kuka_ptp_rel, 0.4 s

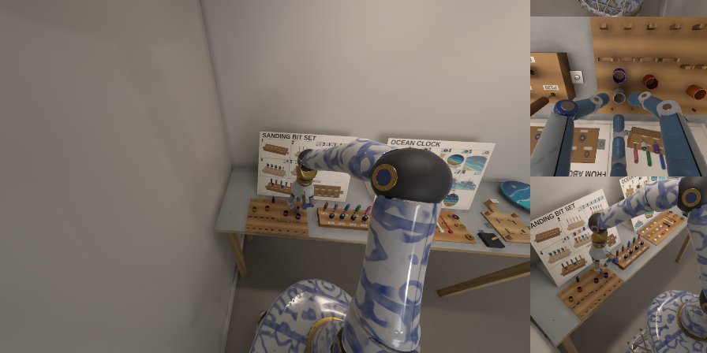R joints -7 33 24 102 -18 49 -37, 482 202 905, 1 -1 -100, 23 97 -1, 32, tips 0 -24 147, 21 12 147, -21 12 147. Torso joints 516. Base. Camera 15 180 1541, 64 25 -72, 36 -93 0

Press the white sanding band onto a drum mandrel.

PTP_REL {A1 -0.10, A2 0.73, A3 -0.20, A4 0.18, A5 0.02, A6 -0.77, A7 0.34}
GRIP(31.6)
